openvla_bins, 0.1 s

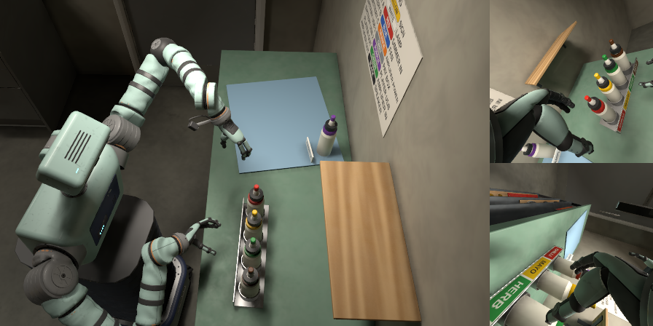R -95 238 1242, 84 34 41, 7 -83 55, 77, tips 13 -5 105, 18 84 105, 3 84 106. L -32 -39 1221, 0 56 83, -86 -43 29, 62, tips 13 -2 105, 20 -77 106, 6 -77 106. Base. Camera 1306, 0 -55 -83

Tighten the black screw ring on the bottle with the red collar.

126 131 124 128 128 128 242 128 128 128 128 128 128 128 128 128 128 128 128 128 128 128 196 128 128 128 128 128 128 128 128 128 128 128 128
